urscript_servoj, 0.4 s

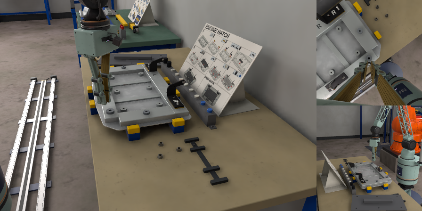R joints -6 18 135 -5 27 -125, 525 41 118, 0 -4 -100, -71 -71 3, 12. Torso joints 22. Camera 468 -841 558, 24 84 -48, 96 -28 0
servoj([-0.1081, 0.3128, 2.3544, -0.0816, 0.4788, -2.1773])
rq_move(238)
set_torso([0.022])

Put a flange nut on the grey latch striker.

servoj([-0.2882, 0.3353, 2.2830, -0.0026, 0.5225, -2.7206])
rq_move(255)
